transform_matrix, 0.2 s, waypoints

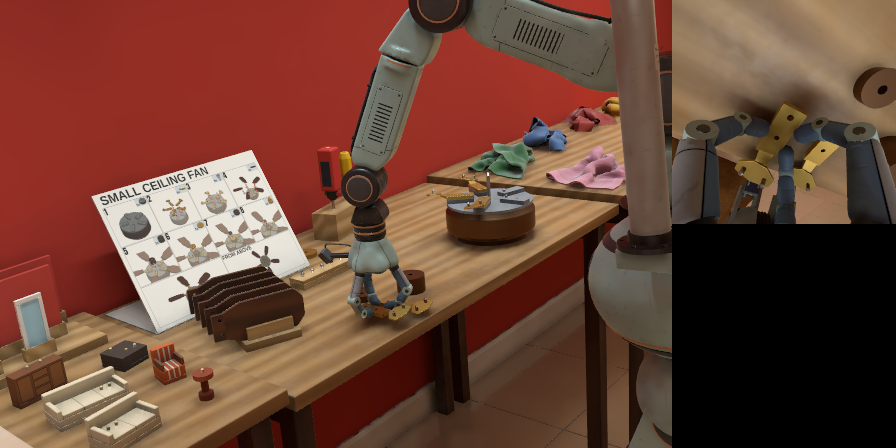R 456 190 14, 0 0 -100, 0 -100 0, 27, tips 0 -26 133, 15 12 130, -15 12 131. Base. Camera -505 1228 617, 68 -67 -29, -72 -68 -11
matrix: 1.000 -0.001 -0.004 0.456 -0.001 -1.000 -0.002 0.190 -0.004 0.002 -1.000 0.014; gripper: 0.027; thumb: 0.000 -0.026 0.133; index: 0.015 0.012 0.130; middle: -0.015 0.012 0.131
base: 0.000 0.000 0.000

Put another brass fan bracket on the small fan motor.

matrix: 0.999 0.042 -0.010 0.478 0.042 -0.999 0.003 0.179 -0.010 -0.004 -1.000 0.046; gripper: 0.012; thumb: 0.000 -0.016 0.128; index: 0.014 0.003 0.128; middle: -0.014 0.003 0.128
